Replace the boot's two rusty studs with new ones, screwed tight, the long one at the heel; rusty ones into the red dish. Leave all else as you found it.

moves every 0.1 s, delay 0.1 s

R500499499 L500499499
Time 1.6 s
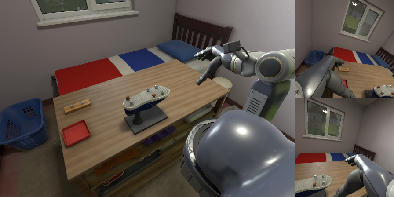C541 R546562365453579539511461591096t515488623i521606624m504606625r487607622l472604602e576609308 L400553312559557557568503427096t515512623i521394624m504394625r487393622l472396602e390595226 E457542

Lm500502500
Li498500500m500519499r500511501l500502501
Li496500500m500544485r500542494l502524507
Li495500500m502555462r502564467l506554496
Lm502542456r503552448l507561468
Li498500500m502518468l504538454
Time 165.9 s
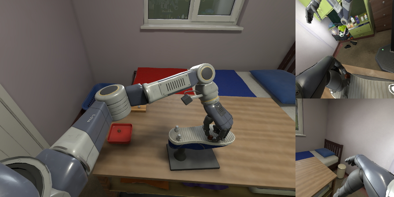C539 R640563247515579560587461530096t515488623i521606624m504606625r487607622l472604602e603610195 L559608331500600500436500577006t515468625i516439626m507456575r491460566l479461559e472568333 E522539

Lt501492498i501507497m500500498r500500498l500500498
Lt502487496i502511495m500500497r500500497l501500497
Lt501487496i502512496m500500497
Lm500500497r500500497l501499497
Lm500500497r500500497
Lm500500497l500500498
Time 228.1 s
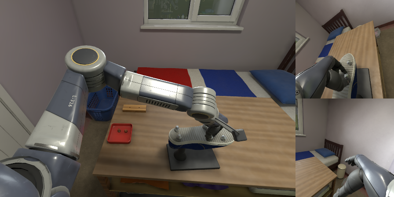C539 R640563247515579560587461530096t515488623i521606624m504606625r487607622l472604602e603609195 L559608331500600501409500458004t516467624i516440625m507455563r490457556l478458551e457543333 E522539

L500499499499537500500
L500499499500538499500e500549506
Re499500501 L499498499500540499500e511559502
L499499499500543500500e526552497
L499499499501547500500
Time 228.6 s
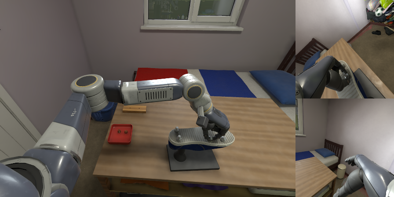C539 R641564247515579560587461530096t515488623i521606624m504606625r487607622l472604602e602610195 L559609331500600500402500521004t516467624i516440625m507455563r490457555l478458551e457564335 E522539

L499499499501551500500t500489497i502512497
L499499499500537500500t500495499i501505499
L498499499500515500500t500501500i500499500
Lt500501500i499498500
L498499500501499500500t500502500i499497500
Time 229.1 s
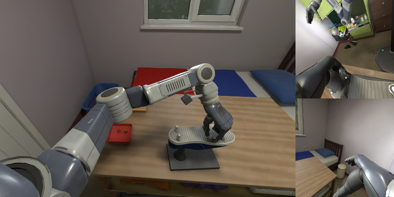C539 R640564247515579560587461530096t515488623i521606624m504606625r487607622l472604602e602610195 L559608331500600499437501578006t516468625i516440626m507455563r490457555l478458551e473570333 E522539

L499500500501483500500t500503500i499496500
L499500500501462500500t500504500i500495500m500500502r500501502l500501501e464503506
L497499500500453500500m500501507r500502506l501502505
L497499499500453500500m500501505r500502504l500502504e467491504
L499499499500455499500m500503505r500503504l501502504
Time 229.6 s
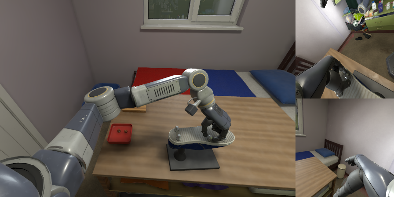C539 R640564247515579560587461530096t515488623i521606624m504606625r487607622l472604602e603610195 L559608331499600500406499534013t515473625i515434626m507456567r490459559l478460554e458570335 E522539

L500499499500458499500m499501504r500502504l500501504
L499500499499459500500m499501504
L499499499499458500500
L499499500500456500500m500500502r500500502l501500502
L499499500500454500500m500499502
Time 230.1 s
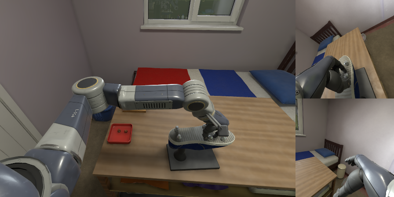C539 R641564247515579560587461530096t515488623i521606624m504606625r487607622l472604602e602610195 L559609331499600500407499463013t515473624i515433626m506458572r490461564l478461558e457562336 E522539

L499499499500450500500r500499501e538488495
L499499499500447500500r500499501
L499499500501446500500e550496487
L498499500501446500500
L498500499500446501500e549496479
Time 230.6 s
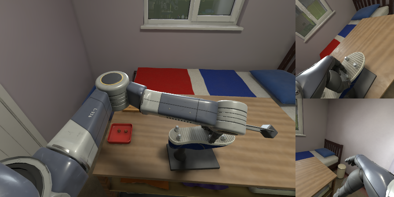C539 R641564247515579560587461530096t515488623i521606624m504606625r487607622l472604602e603610195 L559608331500600500475500403013t515473624i515433626m506457574r490460566l479461560e477557332 E522539

L498501498499446501500e545481475
L498500498500447501500e542473471
L498498498500455500500t500495500i500507500e533479474
L499498499500476500500e517487484
L498499500500494500500t499495500i500507500
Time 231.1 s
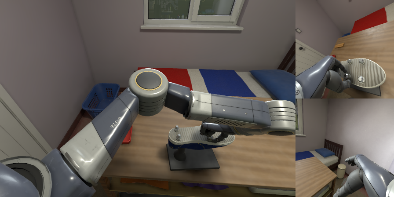C539 R640563247515579560587461530096t515488623i521606624m504606625r487607622l472604602e602610195 L558608331500600500566500425012t515472625i515434626m506457574r490460566l479461560e500549319 E522539

Lt500495500i501507500
Lt500499500i501503499
L499500499500501500500t500494498i501507497m500500499r500500499l500500499
L499500499500510500500t501489496i502511496m500500497r500500497l500500497
L499500500500530500500t501486495i502513495l501500497e481488511
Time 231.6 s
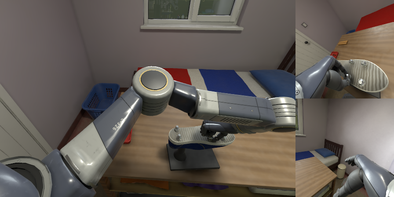C539 R640563247515579560587461530096t515488623i521606624m504606625r487607622l472604602e603610195 L558608331500600500570500428005t515469625i516441626m506457574r490460566l479461560e501547318 E522539

L499499500500546499500t501488496i502514495m500500497r500500497
L499499500500552499500m500500497r500500497l501499497e461484519
L499499500500553500500t501488496m500500497
L499499499500553500500m500500497r500500497e455492517
L499499499499553500500t501487496i502513496m500500497r500500497l500500498
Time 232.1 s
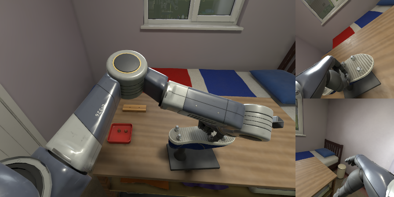C539 R640563247515579560587461530096t515488623i521606624m504606625r487607622l472604602e603609195 L559608331500600500496500400004t516468624i516441625m506456569r490460561l479460555e484540327 E522539

L499499499499553500500e452504514
L499499499500550499500m500500497r500499498l500500498
L499499499500544499500e466513508
L499499499499540499500m500500497r499499498l500499499
L499499499499538500500
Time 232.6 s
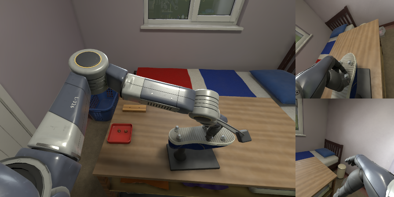C539 R640563247515579560587461530096t515488623i521606624m504606625r487607622l472604602e603610195 L559608331499600501417500445004t516467624i516441626m506456565r491459558l479460552e461543333 E522539

L499499499499537500500
L499499499499538499500m500499499r500498499l500499499
L499499499500540499500e506550502
L499499500500543500500e520553498
L499500500500546500500
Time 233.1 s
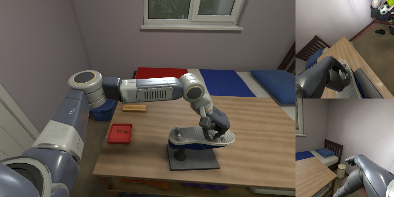C539 R640564247515579560587461530096t515488623i521606624m504606625r487607622l472604602e602610195 L559608331500600500401500514004t516467624i516441626m506455563r490458556l478459551e456562336 E522539

L498500499501549500500
L498499499501544500500t499493498i501509497
L498499499500524500500t500499500i500501500
Lt500501500i500499500
L498499500t500502500i499497500
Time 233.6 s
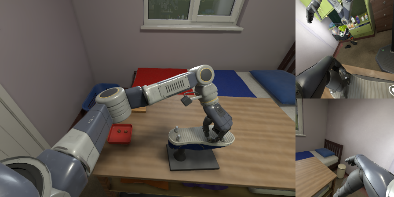C539 R640564247515579560587461530096t515488623i521606624m504606625r487607622l472604602e601610195 L559609331500600499437501577005t516468624i516441626m506455563r490457556l478458551e472571333 E522539

L498500500501491500500t500503500i499496500
L499500500501471500500t500505500i500493499m500500502r500501501l500501501e473500506
L498500500500455500500t500503500r500503503
L498499500500452500500t499502500i500497499m500501507r500502506l501502505
L498498499500455499500m500501504r500501504l501501504e475484503
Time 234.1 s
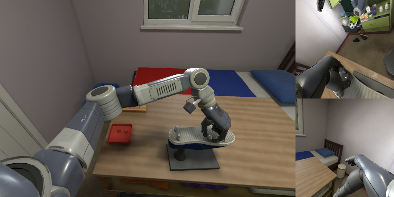C539 R640564247515579560587461530096t515488623i521606624m504606625r487607622l472604602e602610195 L559609331499600500412499548013t516473624i515433625m506455564r490459557l478459552e462570335 E522539

L499499499500457499500i500501500m500501507r500500503l501502504
L499500499500459500500m500500505r500500502l500500504
L499500499499459500500m500500505r500500502l500500504
L499499499499458499500r500500502
L499499499500457500500r500500502
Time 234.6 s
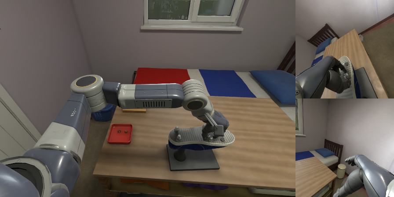C539 R641564247515579560587461530096t515488623i521606624m504606625r487607622l472604602e602611195 L559609331499600500405499470013t515473624i515433625m507457573r490460563l478461558e456561336 E522539

L499499500500453500500r500500502
L499499500500449500500r500500502e542491493
L499499500500447500500
L499499499500447500500e550496485
L499499499500447500500
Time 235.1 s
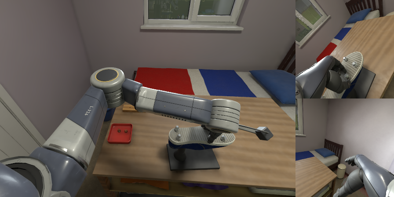C539 R641564247515579560587461530096t515488623i521606624m504606625r487607622l472604602e603610195 L559608331500600500465500406013t515473624i515433625m507457574r490460566l479461560e474555333 E522539

L498500499500446501500e549495477
L497501498499446502500e545483473
L498499498500448501500e540477470
L499498498501465500500e526485478
hold
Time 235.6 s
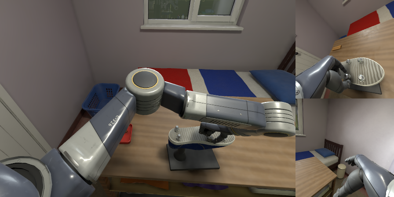C539 R640564247515579560587461530096t515488623i521606624m504606625r487607622l472604602e602610195 L558609331499600500560500420013t515473624i515433625m507457574r490460566l479461560e498549320 E522539

hold
Lt500498500i500502500
Lt500495500i500504500
L499500499500500500500i500504500
Lt500496500i500504500
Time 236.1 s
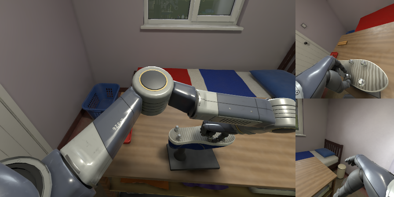C539 R640563247515579560587461530096t515488623i521606624m504606625r487607622l472604602e603610195 L558608331500600500569500427009t515470624i515435625m507457574r490460566l479461560e501547318 E522539

Lt500496500i500504500
Lt500496500i500504500
Lt500501500i501505500
Lt500497499i500502499
Lt500492498i501507498m500500499r500500499l500500499
Lt501486496i501510496m500500497r500500497l501500497
Lt501486496i502511496
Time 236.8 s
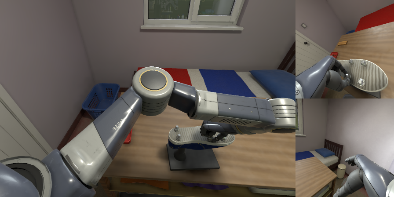C539 R640563247515579560587461530096t515488623i521606624m504606625r487607622l472604602e602610195 L558608331499600500569500427004t515468624i516440625m507456573r490460565l478461559e501547318 E522539

Lt501486496i502512496m500500497r500500497
Lm500500497r500500497l501500498
Lm500500497l500500498
L499499500m500500497r500500497l500500498
Lm500500497r500500497l500500498
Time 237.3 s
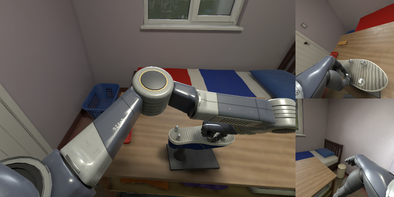C539 R640563247515579560587461530096t515488623i521606624m504606625r487607622l472604602e602610195 L558608331499600500569500427004t515467624i516441625m507456569r490460561l479461555e501547318 E522539

L499499500500501500500
L499499500500518499500m500500497r500499498l500499498e490485504
L499499500500539499500e474475512
L498499500500550500500
L498499501500553500500t503487496m500499498r499499499l500499499
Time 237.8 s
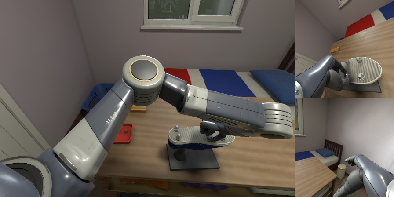C539 R640564247515579560587461530096t515488623i521606624m504606625r487607622l472604602e602610195 L558608331500600500536500407003t515467624i516440625m507456565r491459558l479460553e495542321 E522539

L499499501500553500500
L499499500500553500500e452497518
L499499500499553499500r500499499l500499499
L499499500499552499500e452507513
L499499499500548499500
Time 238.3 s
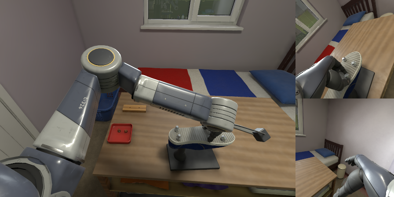C539 R640564247515579560587461530096t515488623i521606624m504606625r487607622l472604602e602610195 L558609331499600500440499420004t516467624i516441625m507455563r490458557l478458551e471539331 E522539

L500499499500542499500
L500499499499538499500e478520506
L499499499499537499500t499487496r500499499
L499499499500537499500
L500499499501538500500e501541504
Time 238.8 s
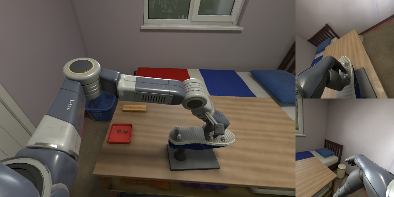C539 R641563247515579560587461530096t515488623i521606624m504606625r487607622l472604602e603610195 L559608331500600500401500484004t516467624i516440625m507455563r490458556l478458551e455548335 E522539

L500499500501541500500e513554501
L499499500500543500500e525546498
L499500500500547500500
L499500499500551500500t501488496i502511496
L499499499500537500500t500495499i501505499
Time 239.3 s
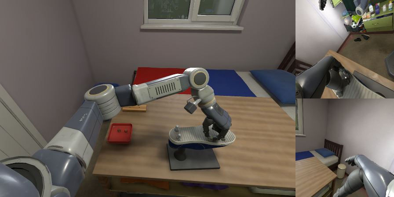C539 R641563247515579560587461530096t515488623i521606624m504606625r487607622l472604602e603609195 L559608331500600500421500561004t516467624i516440625m507455563r490457556l478458551e464569335 E522539

L498499499501515500500t500501500i500499500
Lt499501500i499498500
L498499500501499500500t499502500i499497500
L499500500500483501500t500504500i500496500e485498503
L499500500500462501500t500505500i500495500m500500502r500501502l500501501
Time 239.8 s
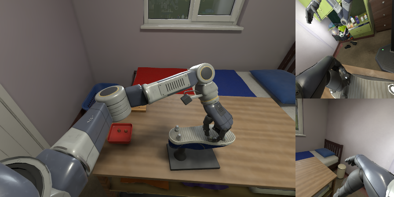C539 R640563247515579560587461530096t515488623i521606624m504606625r487607622l472604602e603609195 L559608331500600500429500571009t515470625i515437625m507455563r490457556l478458551e470569334 E522539

L497500500500453500500m500500504r500502506l501502505
L497499499500454499500m500501504r500501505l500501503e468490504
L499498499500456499500m499501507r500502504l501502505
L499499499500457500500m499500504r500501505l500501504
L499500499500458500500m500499504
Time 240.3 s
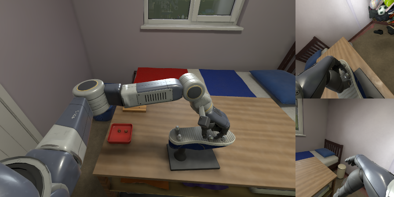C539 R641563247515579560587461530096t515488623i521606624m504606625r487607622l472604602e603610195 L559608331500600500400500493014t515474625i515433626m506456570r490460562l478461557e455563336 E522539

L499500499500458500500m500500502r500499503
L499499499500458500500t500499500m500500502r500500502l501500501
L499499500500456500500m500500502r500500501l501500501
L499499500500451499500m500500502
L499499499500448499500e545490491
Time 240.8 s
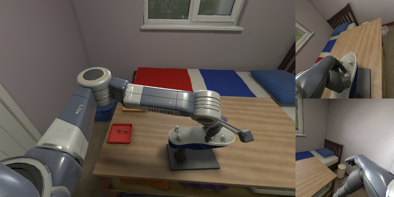C539 R641564247515579560587461530096t515488623i521606624m504606625r487607622l472604602e603610195 L559609331499600500430500428014t516473625i515433626m506456573r490460566l479461559e462555335 E522539

L499499500500446500500
L499499500500446501500
L498500498500446501500e549503480
L497501498500446501500e545491476
L498501498500447501500e543479471
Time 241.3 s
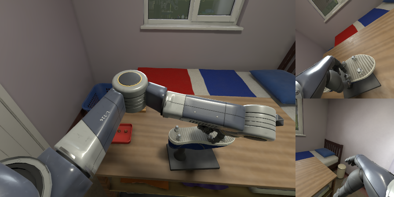C539 R640564247515579560587461530096t515488623i521606624m504606625r487607622l472604602e602610195 L558609331500600500533500406013t516473625i515433626m506456574r490460566l479461559e492552325 E522539

L499499498500454500500t499494500i500505500e535479472
L499497499500474500500e518488483
Lt500494500i500506500e506493493
Lt500494500i500506500
Lt500499500i500506500e501494497
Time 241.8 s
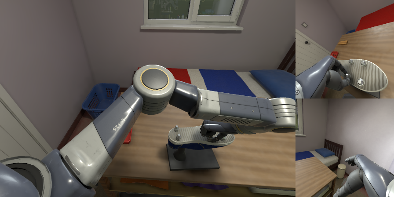C539 R640564247515579560587461530096t515488623i521606624m504606625r487607622l472604602e602610195 L558608331499600500570500428006t515468625i515438626m506456574r490460566l479461559e501546318 E522539

L498500500500501499500
L499500499500508499500t501492497i501505498
L499500500500527500500t501486496i502509496m500500497r500500498l500500498
L499500500500545500500t501483495i502513495r500500497
L498499500500552500500m500500497l501500497
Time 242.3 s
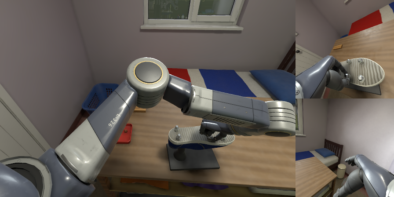C539 R640563247515579560587461530096t515488623i521606624m504606625r487607622l472604602e602610195 L558608331500600500547500412004t515467625i516440625m506456572r490460565l479461558e498542319 E522539

L498499500500553500500m500500497r500500497
L499500500500553500500t501485495m500500497r500500497l501499498e454492518
L499500500500553499500m500500497r500500497l500500498
L499499500499553499500e450503515
L499499500499551500500m500500497r500500497l500500498
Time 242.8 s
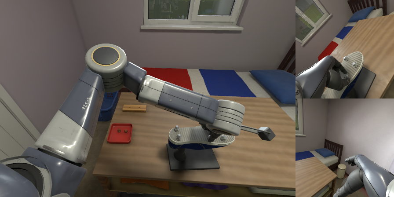C539 R640563247515579560587461530096t515488623i521606624m504606625r487607622l472604602e603610195 L559608331500600500450500413003t515466625i516440626m507456568r491460561l479460555e474538330 E522539

L499500500500545499500e464514509
L499499500500540499500
L499499500500538499500t500486496m500500497r499499498l500499498
L500499500499537499500
L499499500499536500500
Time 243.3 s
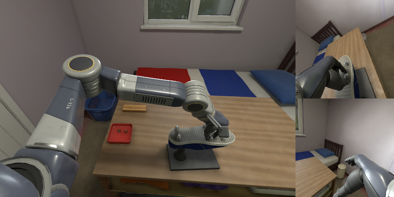C539 R641563247515579560587461530096t515488623i521606624m504606625r487607622l472604602e603610195 L559608331500600500403500477003t515466625i515440626m507456564r490460558l479459552e456546334 E522539

L500499500500538500500m500499499r500498499l500499499e505544504
L500499500501542500500e518553500
L499500500500545500500
L499500500500549500500
L499500499500547500500t500490497i502510497
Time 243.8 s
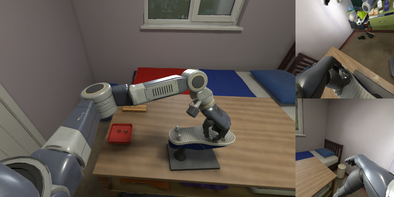C539 R641563247515579560587461530096t515488623i521606624m504606625r487607622l472604602e603610195 L559608331500600500414500552004t516466625i515440626m507455563r490458556l478458551e461568335 E522539

L499499499500528500500t500497499i501503499
Lt500501500i500499500
Lt500502500i499498500
L498500500501495500500t500503500i499497500
L499500500501475500500t500505500i500496500m500500501l500500501e476499505
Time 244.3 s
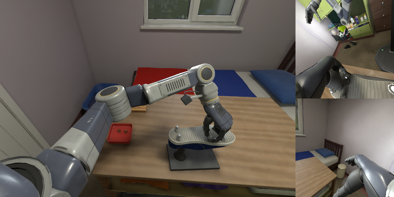C539 R640563247515579560587461530096t515488623i521606624m504606625r487607622l472604602e603610195 L559608331500600500435500576008t516469625i515438626m507455563r490458556l478458551e472569333 E522539

L498500500500457500500t500505500i500494500m500499503r500502503l500501501
L497499499500452500500i500497500m500502507r500502506l501502505
L498499499500454500500m500504506r500502505l500501503e472486503
L499499499500457499500t500500499m500502506l501501505
L499499499500460499500m499500505r500500502l500501504
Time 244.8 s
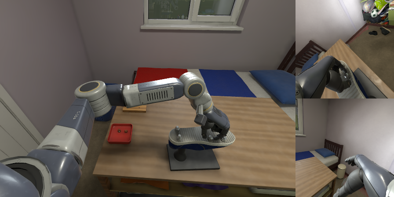C539 R641564247515579560587461530096t515488623i521606624m504606625r487607622l472604602e603610195 L559609331499600501401499511013t516474625i515433626m507457570r490460562l478460555e457567335 E522539

L499499499499461500500r500500502
L499499500499459500500r500500502
L499500500500457500500r500500502l501500501
L499500499500455500500r500500502
L499499499500451500500e541487493
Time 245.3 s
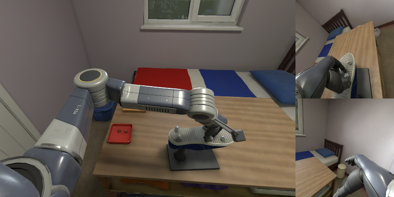C539 R641564247515579560587461530096t515488623i521606624m504606625r487607622l472604602e602610195 L559609331500600500427499432013t516473624i515433626m506457574r490460565l479461559e463556335 E522539

L499499499500448500500
L499498500501446500500e550495486
L498499500500446500500
L498500499500446501500e548500479
L498501498499447501500e547488474
